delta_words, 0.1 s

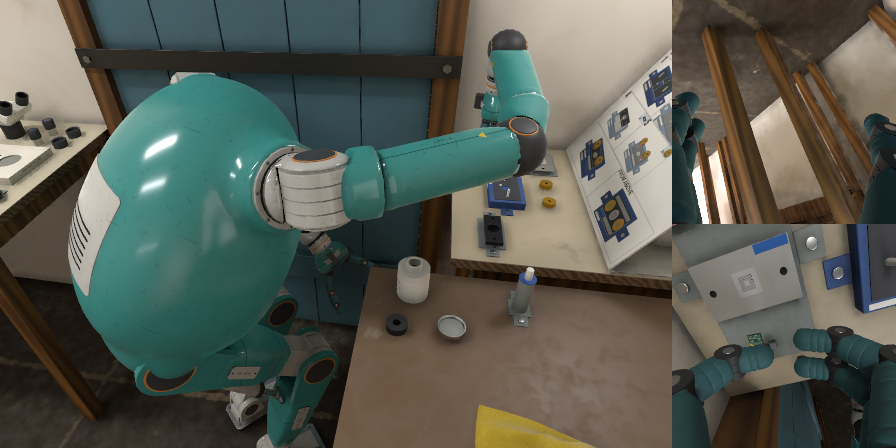R 326 552 937, 0 100 2, -43 2 -90, 14, tips 0 -16 129, 12 15 130, -12 15 130. L 16 896 836, 60 72 -35, 77 -40 50, 126, tips 0 75 145, 12 -74 147, -12 -74 147. Base. Camera 1353, -3 63 78, 100 5 0

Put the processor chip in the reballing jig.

R right 8 down 16 away 8 tipnear 1 ccw 1 open 1t500500500i500500500m500500500 L right 0i500500500m500500500
